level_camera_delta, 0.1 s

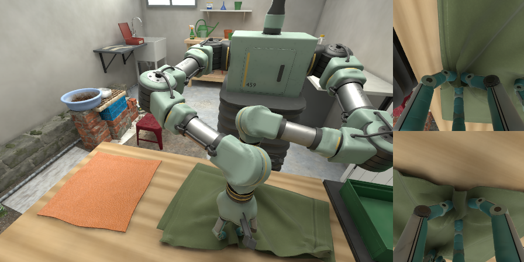R 98 489 252, 0 100 0, -91 0 42, 37, tips 0 -21 147, 25 14 147, -26 16 147. L 154 482 405, 1 100 1, 17 0 -98, 7, tips 0 12 144, 11 -4 144, -9 -4 144. Base. Camera 1358, 0 57 82, 100 -1 0

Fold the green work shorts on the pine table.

R500504503500500500481t500506500i496498500m504497500 L500500500500500500521t500475483i467518469m532518471
